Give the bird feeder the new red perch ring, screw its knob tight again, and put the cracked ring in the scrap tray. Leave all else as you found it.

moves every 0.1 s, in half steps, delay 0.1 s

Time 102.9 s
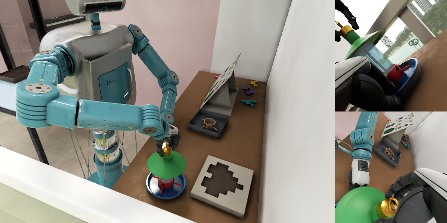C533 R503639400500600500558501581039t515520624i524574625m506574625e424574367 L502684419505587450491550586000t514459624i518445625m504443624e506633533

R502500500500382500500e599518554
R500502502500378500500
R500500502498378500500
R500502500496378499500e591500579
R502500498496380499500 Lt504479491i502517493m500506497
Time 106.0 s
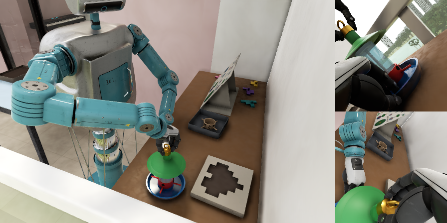C533 R503640400499600499582501557023t515529624i523568624m506566624e419568366 L502684419505587450491550586000t515459624i523445626m504443624e506634533

R500500502500558500500e494474501
R500500502500560500500e491508496 Le496498499
R500502502500566500500t502514496i499494499m500494498e495532495
R500502502500578500500t503515496i499493499m500493498
R500500500500592500500
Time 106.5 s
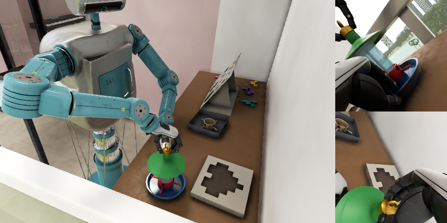C533 R503640400499600500600501505023t515529624i523568625m506567624e419568366 L502684419505587451491550586000t515459624i523445626m504443624e505633533

R502500500500604500500
R502502500500612500500i499492498
R502502502500618500500
R502500502498622500500e603506553
R502500502498624502500e599500561
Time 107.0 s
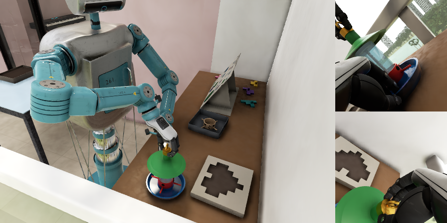C533 R503640400500600501559501420023t515528624i524567625m506566625e438572374 L502684419505587450491550586000t515459624i523445626m504443624e506634533

R502500502500624502500e588502564
R500502502499622504500t504516495e579488569
R500502502499622504500e570466573
R502500500500622502500e560468571
R502500500500604500500t502510498i499496499m500496499
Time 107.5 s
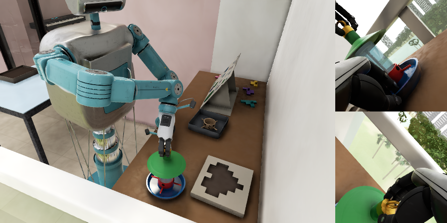C533 R503640400500600500465500406023t515528624i524567625m506566625e455569388 L502684419505587450491550586000t515459624i523445626m504443624e506634533

R500500500500560500500t500502500i500499500m500499500
R500500500502502502500t500499500i500501500m500501500e503496505
R500500500502440502500t501499500i500502500m500501500e488474489
R500500498500398500500t501498500i500502500m500502500
R498500500500382500500t500498500i500503500m500502500 Lt503479491i497516493
